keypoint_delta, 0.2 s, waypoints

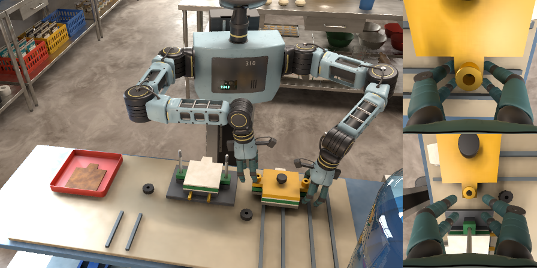R 141 793 831, 18 98 -3, -17 0 -99, 43, tips 18 -30 131, 19 29 131, -19 29 131, -19 -29 131. L 336 865 800, -18 98 1, 17 2 98, 44, tips 18 30 131, 19 -30 131, -19 -30 131, -19 29 131. Base. Camera 897, -1 61 79, 100 1 0

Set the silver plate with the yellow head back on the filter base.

R499499500501501505500501496t500500500i500500500m500501501r500499500 L500500500499500495501500504t500500500i500500500m500500500r500500500 B500500500
